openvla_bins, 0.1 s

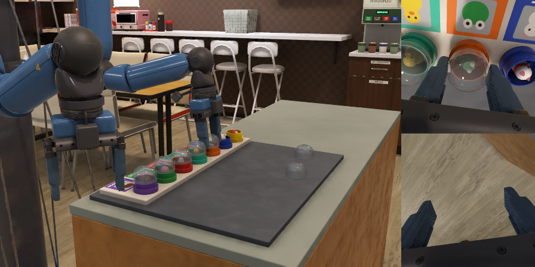R -187 88 753, 0 96 27, 93 -11 36, 94. L 28 19 1271, 13 97 19, 55 -23 80, 53. Base. Camera 1226, -1 -96 -27

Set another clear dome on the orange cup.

128 128 128 128 128 128 255 128 128 128 128 128 128 184 128 128 128
